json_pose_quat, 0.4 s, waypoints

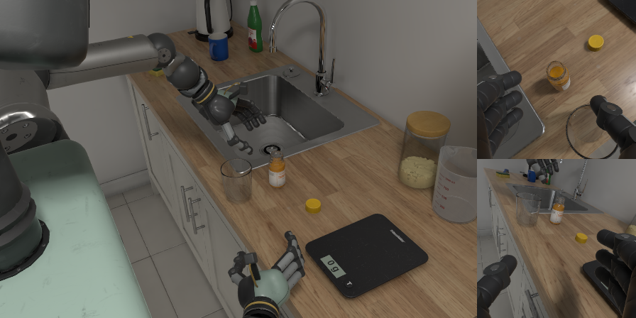R 404 251 109, 53 84 -15, 83 -47 29, 87, tips 0 -54 145, 23 51 147, 0 51 147, -23 51 147. L 534 566 164, 57 -26 -78, -62 -76 -19, 74, tips 0 47 145, 23 -45 147, 0 -45 147, -23 -45 147. Camera 123 -301 790, 32 74 -59, 90 -44 -7
{"right": {"position": [0.404, 0.251, 0.109], "rotation": [0.227, -0.600, -0.462, -0.612], "gripper": 0.087, "thumb": [0.000, -0.054, 0.145], "index": [0.023, 0.051, 0.147], "middle": [0.000, 0.051, 0.147], "ring": [-0.023, 0.051, 0.147]}, "left": {"position": [0.534, 0.566, 0.164], "rotation": [0.020, 0.878, -0.345, 0.332], "gripper": 0.074, "thumb": [0.000, 0.047, 0.145], "index": [0.023, -0.045, 0.147], "middle": [0.000, -0.045, 0.147], "ring": [-0.023, -0.045, 0.147]}}

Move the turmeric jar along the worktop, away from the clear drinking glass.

{"right": {"position": [0.413, 0.265, 0.092], "rotation": [0.303, -0.671, -0.356, -0.576]}, "left": {"position": [0.539, 0.564, 0.148], "rotation": [0.079, 0.918, -0.225, 0.318], "thumb": [0.000, 0.046, 0.145]}}
